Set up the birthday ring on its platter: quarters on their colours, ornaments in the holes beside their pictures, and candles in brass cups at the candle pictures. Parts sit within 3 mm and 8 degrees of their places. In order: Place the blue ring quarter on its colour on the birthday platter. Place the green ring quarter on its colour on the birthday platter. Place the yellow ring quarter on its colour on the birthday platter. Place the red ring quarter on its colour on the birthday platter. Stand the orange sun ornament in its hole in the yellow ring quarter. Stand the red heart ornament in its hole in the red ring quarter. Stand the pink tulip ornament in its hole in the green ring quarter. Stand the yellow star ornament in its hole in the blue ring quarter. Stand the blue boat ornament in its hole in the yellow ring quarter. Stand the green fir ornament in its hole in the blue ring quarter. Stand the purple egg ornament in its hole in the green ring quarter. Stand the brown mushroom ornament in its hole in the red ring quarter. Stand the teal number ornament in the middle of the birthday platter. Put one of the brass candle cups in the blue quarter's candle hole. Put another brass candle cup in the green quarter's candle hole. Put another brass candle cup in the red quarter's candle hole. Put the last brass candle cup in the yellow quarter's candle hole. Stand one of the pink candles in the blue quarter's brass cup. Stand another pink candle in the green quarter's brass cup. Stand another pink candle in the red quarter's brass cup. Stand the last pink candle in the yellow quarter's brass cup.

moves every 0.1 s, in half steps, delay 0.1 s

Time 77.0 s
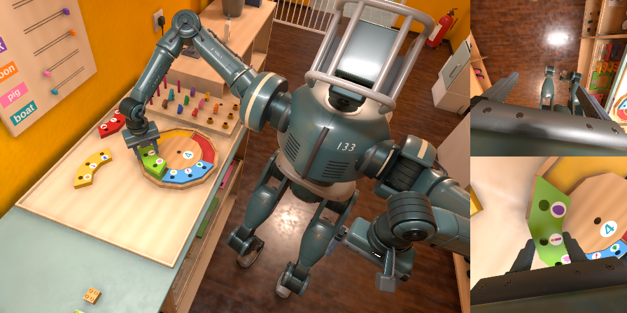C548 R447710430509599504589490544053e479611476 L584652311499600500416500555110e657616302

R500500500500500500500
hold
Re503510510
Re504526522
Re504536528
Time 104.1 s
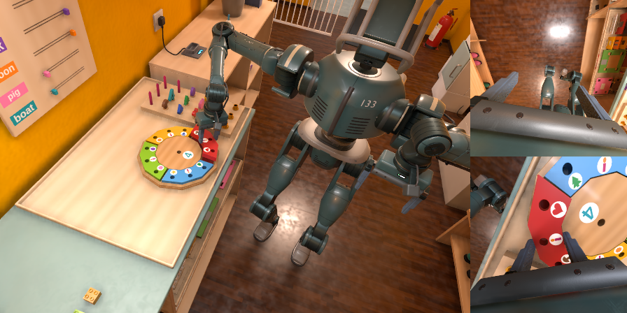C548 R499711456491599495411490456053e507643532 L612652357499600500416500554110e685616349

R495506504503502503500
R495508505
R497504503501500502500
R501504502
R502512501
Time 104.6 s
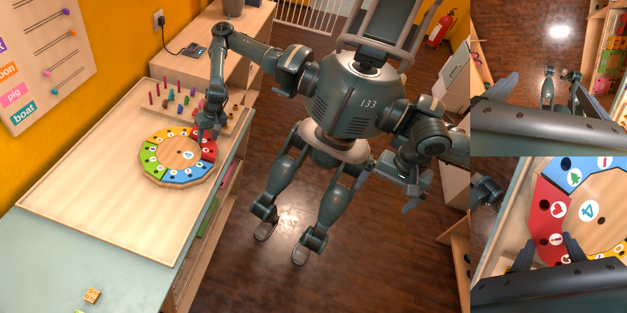C548 R498713456489599496410488457053e507643532 L612652357499600500416500554110e685616349

R500516500
R495510497
R493504496
R495504497
R496504499
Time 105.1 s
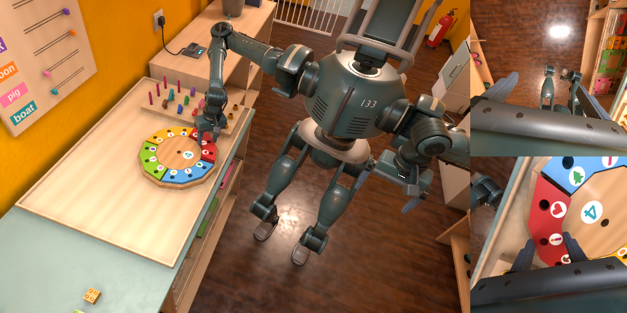C548 R498715456490599496411489457053e506643531 L612652357499600500416500554110e685616349

R498504501
R498504501
R502504501
R503504503
R502504501
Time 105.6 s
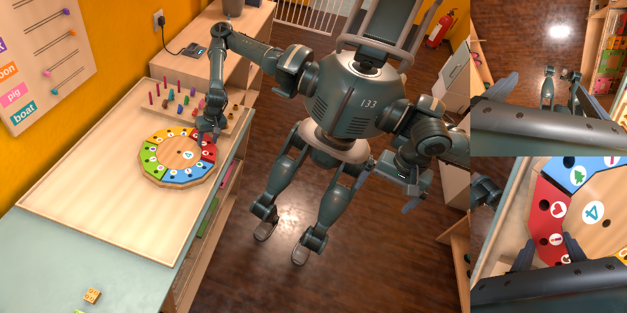C548 R498716456489599496411488457053e506643531 L612652357499600500416500554110e685616349

R501504502
R500506500
R500506500
hold
hold
R501504502500500500510
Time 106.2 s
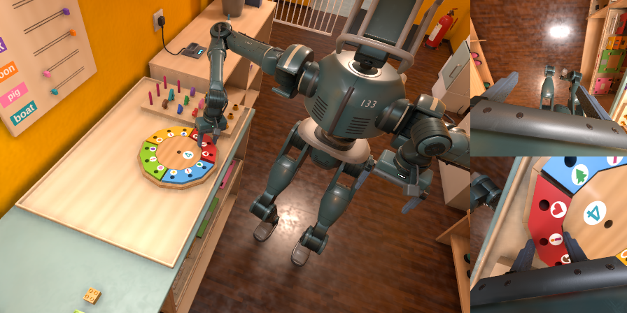C548 R498717456489599496411488457053e506643531 L612652357499600500416500554110e685616349

R501504502500500500509
hold
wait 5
R499498498
hold
R499500498
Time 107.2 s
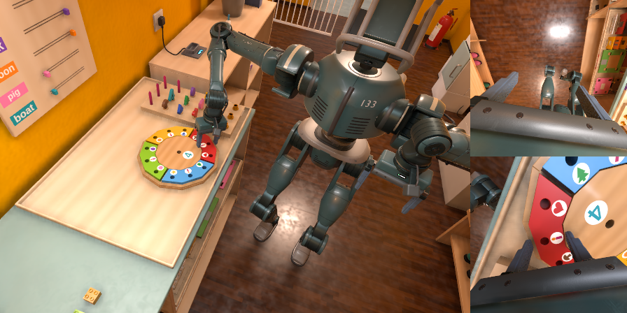C548 R498718456489599496411488457062e506643531 L612652357499600500416500554110e685616349

hold
hold
hold
R500492500e501496502 L500492500e500492500
R500478500e501484502 L500478500e500480500
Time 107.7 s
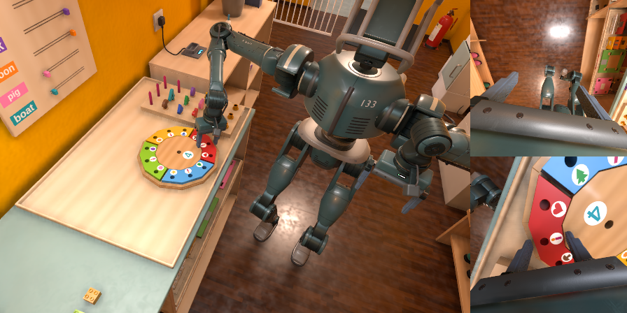C548 R498718456489599496411488457062e506643531 L612652357499600500416500554110e685616349

R500464500e501468502 L500464500e500466500
R501454502e501460502 L500454500e500458500
R500448500e502458501 L500448500e498454501
R500454500e500458500 L500454500e500456500
R500458500e500456500 L500456500e500456500
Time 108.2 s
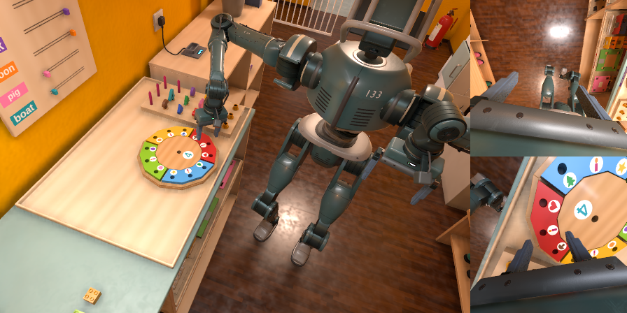C548 R498706456489599496411488457062e506635531 L612640357499600500416500554110e685607349

R500456500e500456500 L500456500e500456500
R500458500e499456498 L500458500e500458500
R500460500e499458498 L500460500e500460500
R500462500e499460498 L500462500e500460500
R500460500e500460500 L500460500e500460500
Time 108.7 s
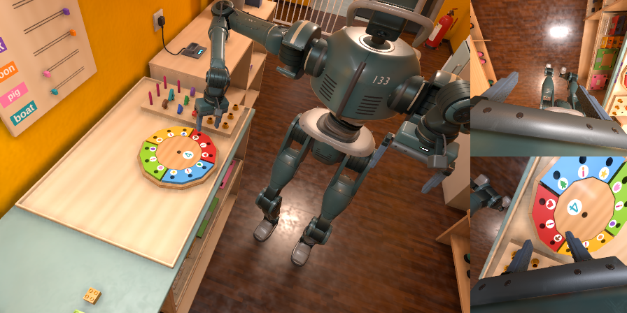C548 R498695456489599496411488457062e506623531 L612628357499600500416500554110e685595349

R500462500e499460498 L500462500e500460500
R500472500e497460497 L500472500e502464499
R498486499e497474497 L500486500e502478499
R500496500
hold
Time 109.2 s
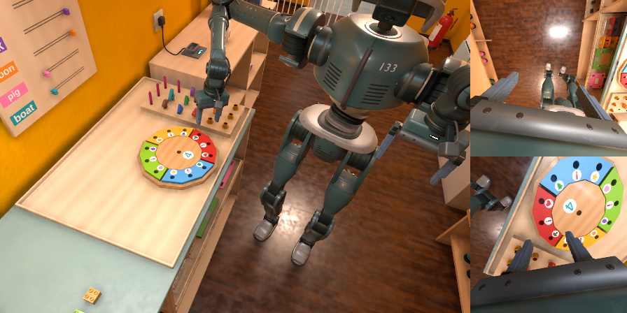C548 R498688456489599496411488457062e506613531 L612621357499600500416500554110e685585349

R500498500
hold
R500498500500502500470
R501490510500504500500
R501478527499508498500
R503486555499522496500
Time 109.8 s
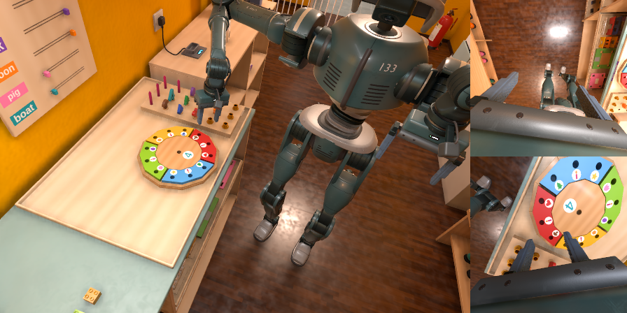C548 R498687457489599496410488458051e506613532 L612621357499600500416500554110e685586349

R504508582498536494500
R507522600498542494500e587492571
R509526606498544494500e596496566
R514526606498544494500e601492557
R515526606500544492500e596486546
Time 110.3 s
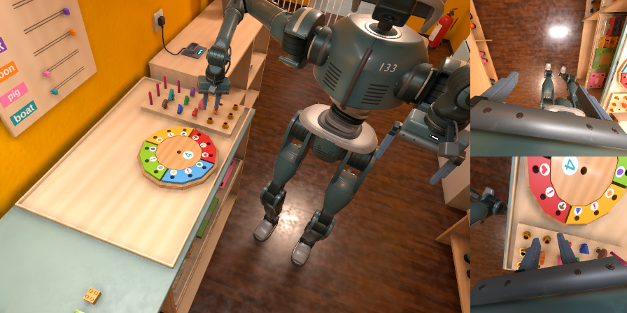C548 R499689479493600497401492488032e526612548 L612621357499600500416500554110e685585349

R515526606502544491500e589484535
R519526603502544491500e580480525
R515530583502534493500e547468514
R511536553501522498500e508468500
R506528527502512499500e493480496
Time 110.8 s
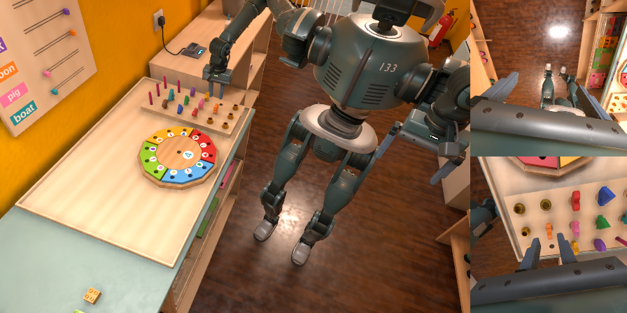C548 R504697505499600498404500527032e548606556 L612621357499600500416500554110e685585349

hold
hold
hold
R498518492499500498500e476496494
R497538488499502498500e453496486
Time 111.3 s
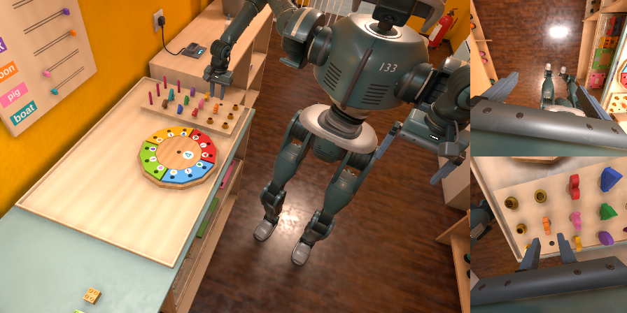C548 R504700509499600499405500532032e547604556 L612621357499600500416500554110e685585349

R497552490
R500554494
R501552496
R499548498
R500530500
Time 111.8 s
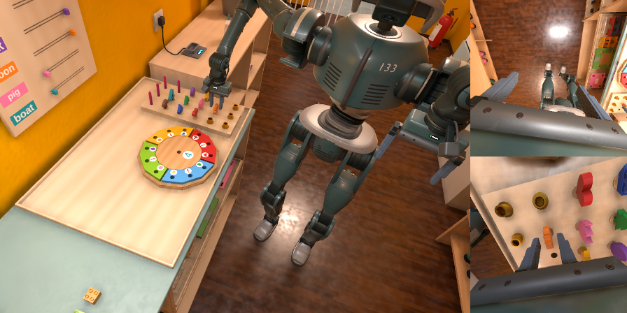C548 R504713507500600499406501533032e535607552 L612621357499600500416500554110e685585349

R500510500
hold
hold
R500500500500500500468
hold
